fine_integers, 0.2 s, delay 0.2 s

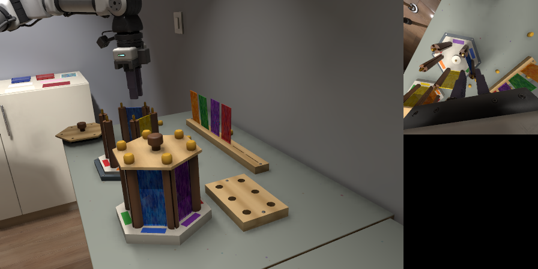R 631 103 178, 1 0 -100, 48 88 0, 22. Base. Camera 551 -798 388, 25 90 -35, 96 -29 -5
63089,10341,17809,7697,30393,49,2156,0,0,0

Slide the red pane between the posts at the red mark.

70116,8918,20684,12063,28935,3,2156,-6,-8,0
